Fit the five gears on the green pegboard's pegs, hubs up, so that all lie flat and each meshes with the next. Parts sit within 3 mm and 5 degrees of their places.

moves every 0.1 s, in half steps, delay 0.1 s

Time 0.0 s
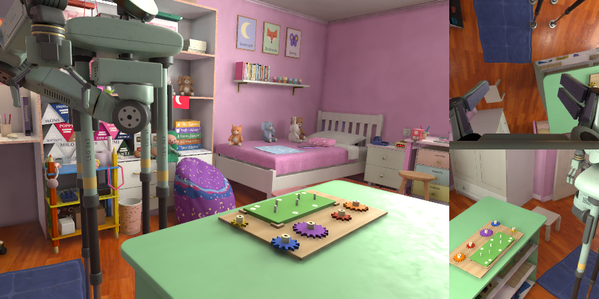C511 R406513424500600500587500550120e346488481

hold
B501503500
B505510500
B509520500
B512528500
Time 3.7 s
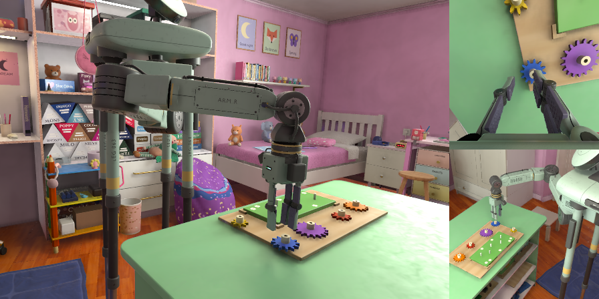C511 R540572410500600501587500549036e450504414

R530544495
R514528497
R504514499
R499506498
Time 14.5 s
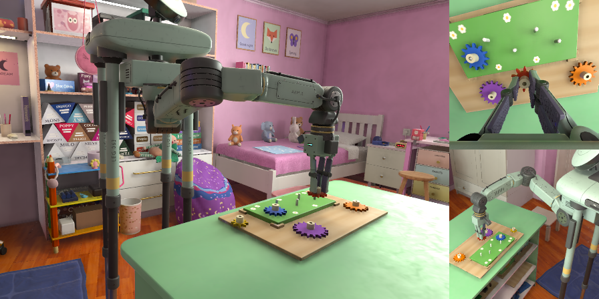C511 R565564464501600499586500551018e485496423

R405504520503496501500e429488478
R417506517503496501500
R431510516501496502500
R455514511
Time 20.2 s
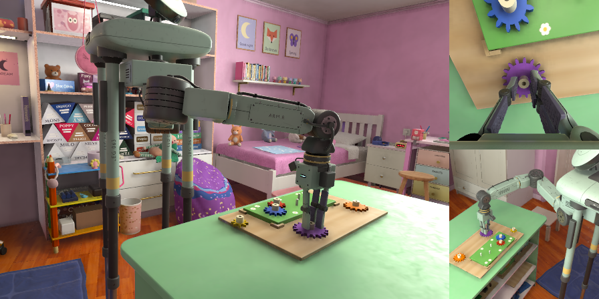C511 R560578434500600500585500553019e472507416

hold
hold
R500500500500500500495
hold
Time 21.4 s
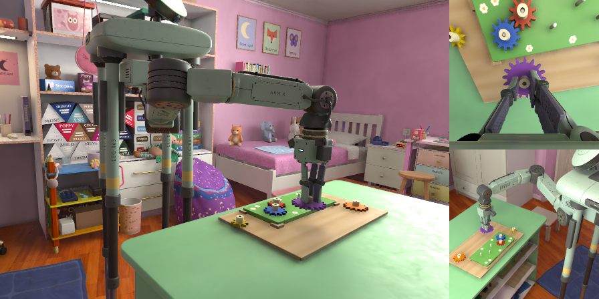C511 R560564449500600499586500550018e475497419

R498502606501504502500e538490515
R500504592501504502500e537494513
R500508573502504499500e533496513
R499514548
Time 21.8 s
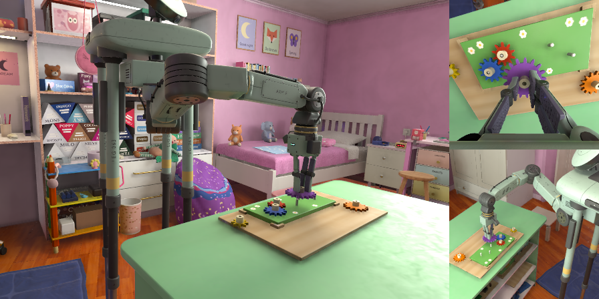C511 R560565469500600500588500548018e483495422

R499516526
R500510511
hold
hold
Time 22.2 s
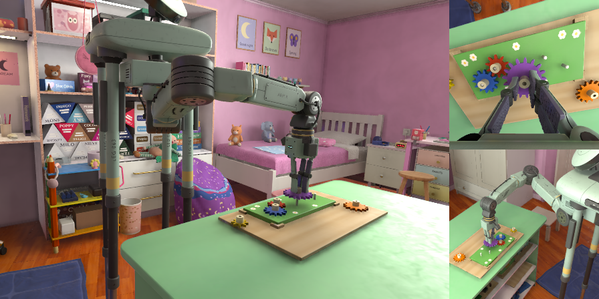C511 R560567472500600500588500547018e485496422

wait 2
R500508500
R500516500
R500518500
R500516500
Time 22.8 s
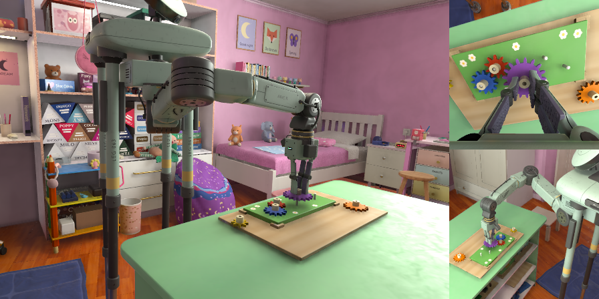C511 R560569472500600500588500547018e485498422

R500520500
R500524500
R500522500
R500516500
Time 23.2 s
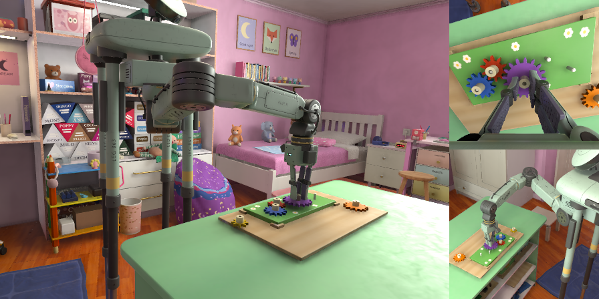C511 R560574472500600500588500548018e486500422

hold
hold
R500502500498500501510
R500502500498500501507
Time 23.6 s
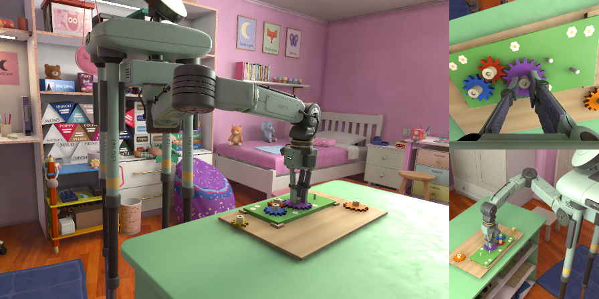C511 R560575472500600500588500548019e486500422

hold
hold
hold
hold
R497480499502500499511e494486502
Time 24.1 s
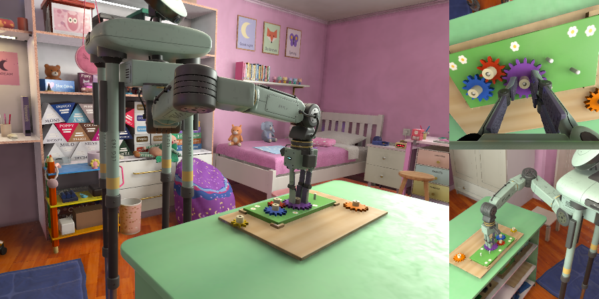C511 R560575472500600499588500548025e486500422

R492462495
R470456477500500500500
R444462460
R425478445e405486477
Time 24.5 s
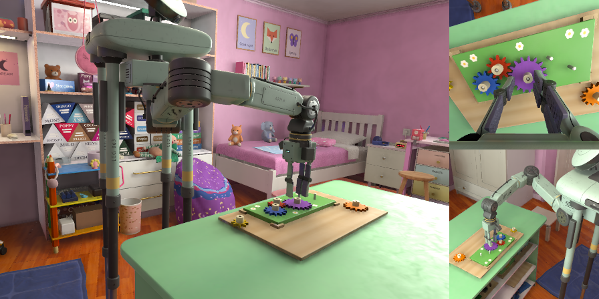C511 R555568469500600500588500548036e477496420

R414494439e393492479
R411500436e388502483
R411500436501500502500e387506490
R411502436e386504499
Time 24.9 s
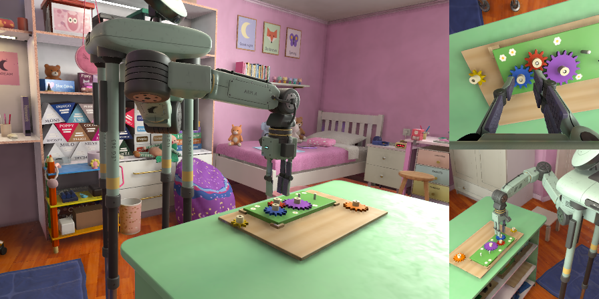C511 R537566456501600500588499548037e452496416

R414506439e391508506
R428510447e407514508
R442516456501498502500e429514511
R461520472
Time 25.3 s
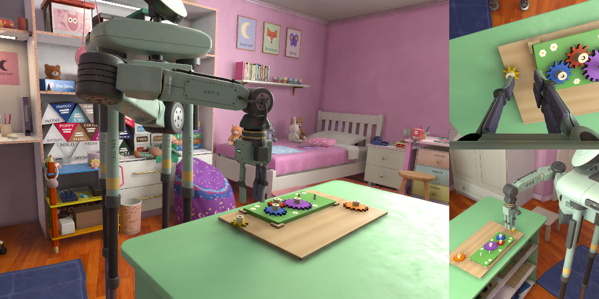C511 R519568443500600500588499548037e431498418

R482520486
R494514496
hold
R500500500
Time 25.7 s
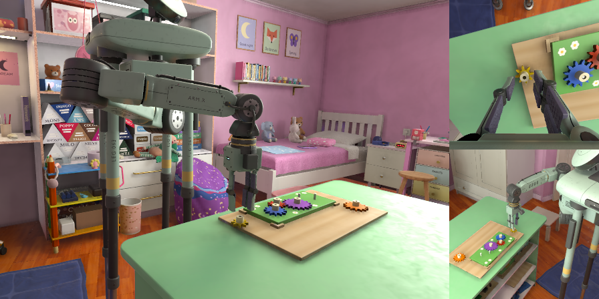C511 R515571440500600501587500548037e428500418

hold
hold
R502510499
R502520499499500498500
R502526499
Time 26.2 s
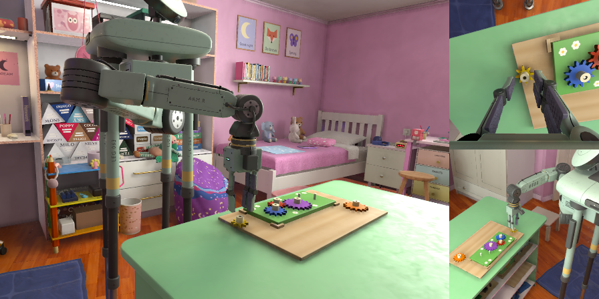C511 R516572440500600501588500548037e428501418

R500528500498500501489
R501524502
R501516502
hold
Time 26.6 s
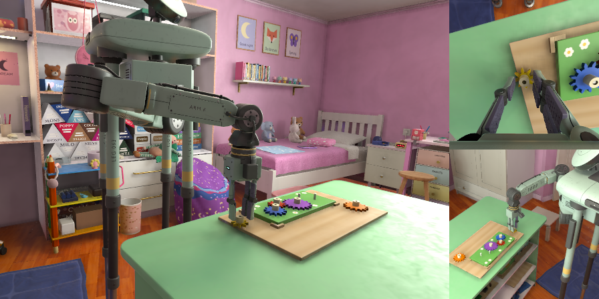C511 R516578440500600500587500548027e430503417

R500502500
R500500500500500500489
hold
hold
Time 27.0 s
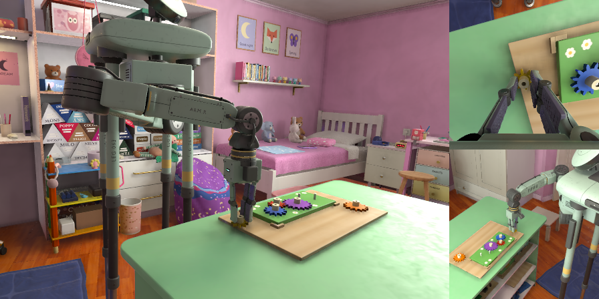C511 R516578440500600500587500549019e430504417

hold
hold
R499500498500500500495
hold
R500500500
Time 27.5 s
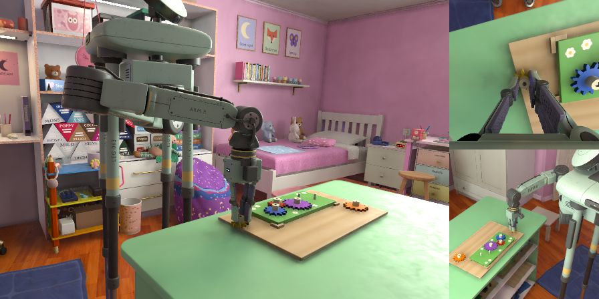C511 R516578440500600500587500549018e429504417

hold
R500498500
R500484500
R501464502e493478505
R510442509e504468505
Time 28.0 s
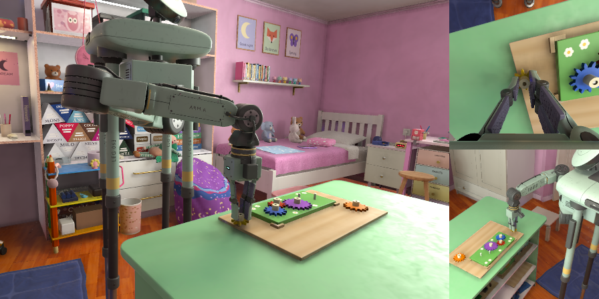C511 R516574440500600500587500548018e429501417

R521432520e523464504
R542450542500498500500e552470497
R564474559e584478491
R574494568e604486492
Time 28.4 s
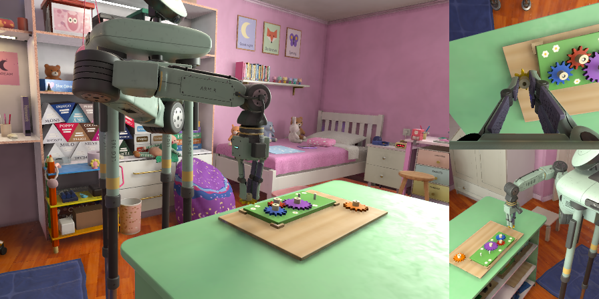C511 R525564449500600499587500549018e440495417

R574500570e604492496
R575500572502498499500e607492504
R573500570e603494511
R574500570e601496516
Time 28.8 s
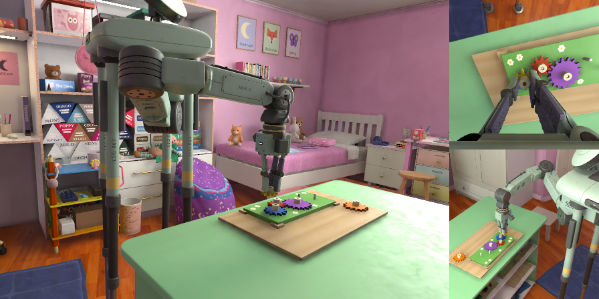C511 R541564464499600500587500550018e464493418

R574500568499498498500e599498524
R574500570e596500527
R570502569e592502533
R559508557e574504531
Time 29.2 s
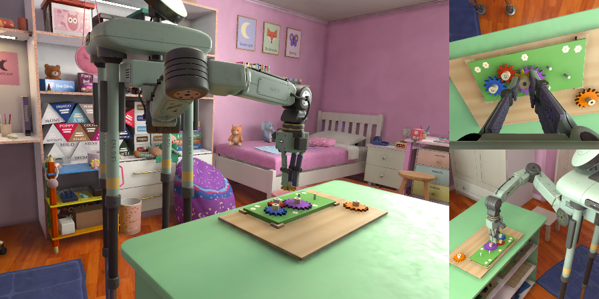C511 R557564480500600500586501551018e486493424

R550510545501498497500e558506527
R532512528
R517512517
R507510506
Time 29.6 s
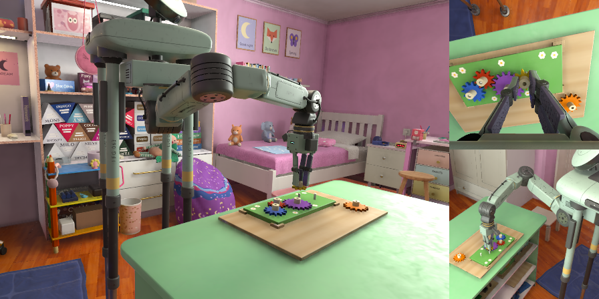C511 R565566487500600500586500551018e496494429

R501504502
hold
hold
hold
R499508498501498502500
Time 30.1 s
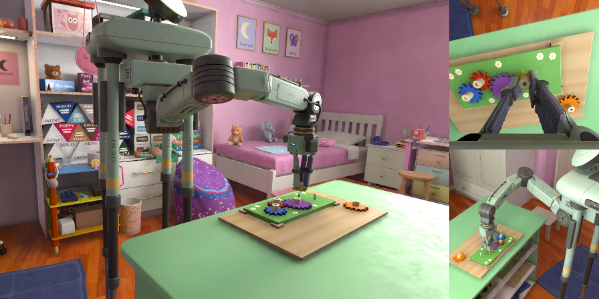C511 R565567487501600500586499551018e496495429

R497516499
R497518499500498500500
R500516500
R500518500
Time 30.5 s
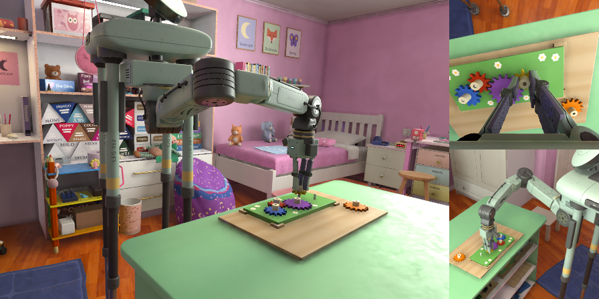C511 R564570487500600500585500553018e496497428

R500524500
R500522500
R500516500
R500508500
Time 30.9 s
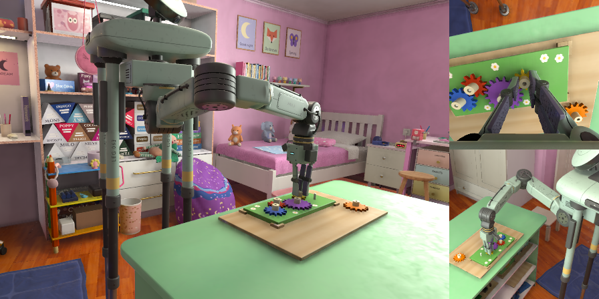C511 R564575487500600500585500553018e497499428

hold
hold
R500502500500500500510
R500502500500500500507
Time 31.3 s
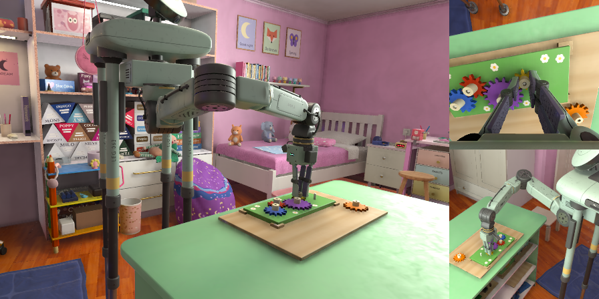C511 R564575487500600500585500553019e497499428

hold
hold
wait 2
R500484500500500500511
R504468500e501478508
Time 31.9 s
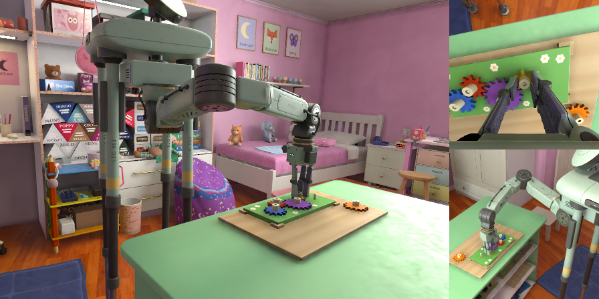C511 R564575487500600500585500553026e497499428

R525458497498502501500
R551460493498504501500
R574474492500504500500
R589492491500504500500
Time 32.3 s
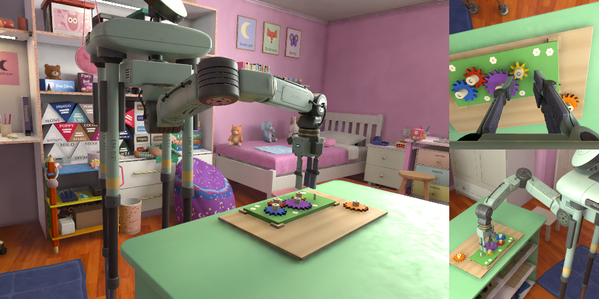C511 R572566486500600500586500551037e502496432

R596500488500504500500e559514541
R594502489500504500500e559514546
R593504490499504498500e558518548
R586508490499504498500e553524548
